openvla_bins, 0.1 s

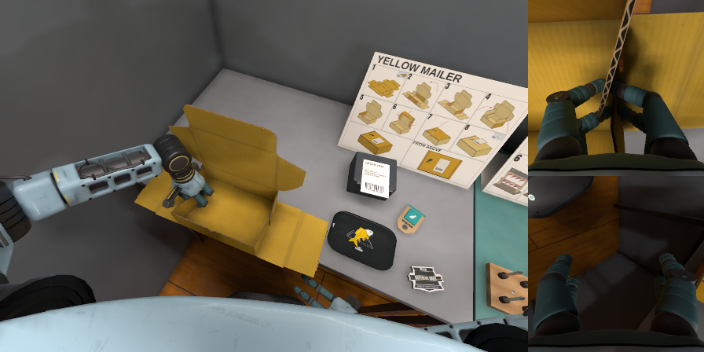R 146 337 673, -46 -8 88, -66 -64 -40, 112, tips 19 -66 131, 19 66 131, -19 66 131, -19 -66 131. L -204 66 724, 1 52 85, -91 -35 22, 0, tips 18 -6 122, 19 -19 127, -19 -7 121, -19 7 121. Base. Head 6 59. Camera 1468, 0 -51 -86

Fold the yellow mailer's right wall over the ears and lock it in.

128 128 128 128 128 128 255 128 128 128 128 128 128 128 128 128 128 128 128 128 128 128 128 128 128 0 128 128 128 128 128 128 128 128 128 128 128 128 128 128 128 128 128
